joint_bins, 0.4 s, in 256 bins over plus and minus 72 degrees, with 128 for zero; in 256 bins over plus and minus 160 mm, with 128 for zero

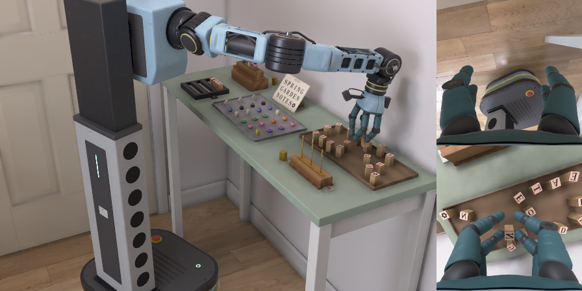R joints 19 91 -32 68 98 -90 -76, 326 -623 903, -16 13 -98, 60 80 0, 13, tips 19 -15 131, 19 14 131, -19 16 132, -19 -16 131. L joints 15 48 -102 62 -155 14 45, 145 377 465, 0 0 -100, 87 -49 0, 112, tips 19 66 131, 19 -66 131, -19 -66 131, -19 66 131. Torso joints 695. Base. Camera -977 -1303 1626, 64 61 -47, 69 -73 -1

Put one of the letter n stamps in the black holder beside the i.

128 132 128 133 132 127 132 30 128 128 128 128 128 128 128 127 127 128 129 128 128 128 128 128 128 128 128 255 128 128 128 128 128 128 128 128 128 128 128 128 128 128 128 128
